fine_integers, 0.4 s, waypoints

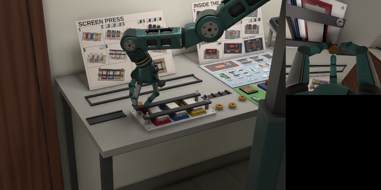R 148 481 924, -3 18 -98, -15 97 18, 40, tips 0 -28 152, 25 14 152, -25 14 153. Base. Camera -1077 470 1596, 89 0 -46, 0 -100 1
14830,48077,92370,2389,-31012,-2857,4027,0,-2823,15225,2485,1435,15201,-2457,1419,15269,0,0,0

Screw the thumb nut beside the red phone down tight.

14734,48144,92373,14442,-26786,-2487,4040,0,-2832,15224,2490,1449,15196,-2443,1464,15264,-1,0,1
